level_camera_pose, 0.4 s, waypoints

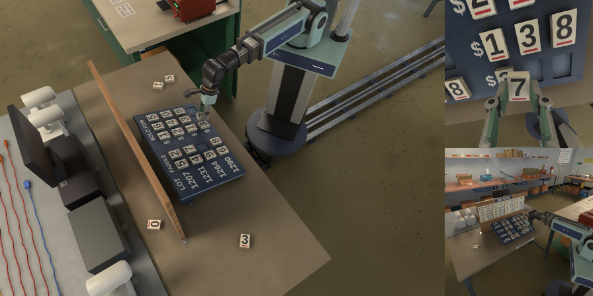R -90 1012 807, -23 96 -15, -38 6 93, 33. Base. Camera 1100, 0 85 53, 100 0 0
R478753452477596485462506593033 B500500500

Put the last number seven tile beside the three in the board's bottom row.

R473756458474595483448500585000
